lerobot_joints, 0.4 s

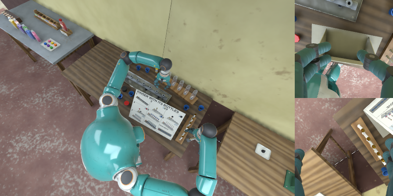R joints 113 63 -76 96 -70 97 149, 467 -170 313, 0 0 -100, 0 100 0, 126, tips 0 -75 146, 12 74 147, -12 74 147. L joints 106 76 -62 103 -69 107 13, 426 254 347, 0 0 -100, 74 -67 0, 42, tips 0 30 146, 12 -29 146, -12 -29 146. Torso joints 470. Base. Camera 105 -245 1219, 19 44 -88, 94 -35 3
{"right_j1.pos": 112.8, "right_j2.pos": 63.4, "right_j3.pos": -75.7, "right_j4.pos": 96.1, "right_j5.pos": -69.7, "right_j6.pos": 97.1, "right_j7.pos": 148.8, "right_grip.pos": 100, "right_thumb_x.pos": 0.0, "right_thumb_y.pos": -74.9, "right_thumb_z.pos": 145.6, "right_index_x.pos": 11.5, "right_index_y.pos": 73.6, "right_index_z.pos": 146.7, "right_middle_x.pos": -11.5, "right_middle_y.pos": 73.6, "right_middle_z.pos": 146.7, "left_j1.pos": 105.7, "left_j2.pos": 76.5, "left_j3.pos": -62.3, "left_j4.pos": 103.3, "left_j5.pos": -68.7, "left_j6.pos": 106.6, "left_j7.pos": 12.8, "left_grip.pos": 33, "left_thumb_x.pos": 0.0, "left_thumb_y.pos": 30.4, "left_thumb_z.pos": 145.6, "left_index_x.pos": 11.5, "left_index_y.pos": -28.6, "left_index_z.pos": 146.5, "left_middle_x.pos": -11.5, "left_middle_y.pos": -28.6, "left_middle_z.pos": 146.5, "t1.pos": 469.5, "forward.pos": 0.0, "left.pos": 0.0, "turn_left.pos": 0.0}

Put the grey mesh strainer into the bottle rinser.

{"right_j1.pos": 112.8, "right_j2.pos": 63.5, "right_j3.pos": -75.7, "right_j4.pos": 96.1, "right_j5.pos": -69.7, "right_j6.pos": 97.1, "right_j7.pos": 148.8, "right_grip.pos": 100, "right_thumb_x.pos": 0.0, "right_thumb_y.pos": -74.9, "right_thumb_z.pos": 145.6, "right_index_x.pos": 11.5, "right_index_y.pos": 73.6, "right_index_z.pos": 146.8, "right_middle_x.pos": -11.5, "right_middle_y.pos": 73.6, "right_middle_z.pos": 146.8, "left_j1.pos": 105.8, "left_j2.pos": 76.4, "left_j3.pos": -62.3, "left_j4.pos": 103.4, "left_j5.pos": -68.7, "left_j6.pos": 106.6, "left_j7.pos": 12.9, "left_grip.pos": 33, "left_thumb_x.pos": 0.0, "left_thumb_y.pos": 29.6, "left_thumb_z.pos": 145.6, "left_index_x.pos": 11.5, "left_index_y.pos": -29.4, "left_index_z.pos": 146.3, "left_middle_x.pos": -11.5, "left_middle_y.pos": -29.4, "left_middle_z.pos": 146.3, "t1.pos": 469.6, "forward.pos": 6.5, "left.pos": 45.3, "turn_left.pos": -3.3}
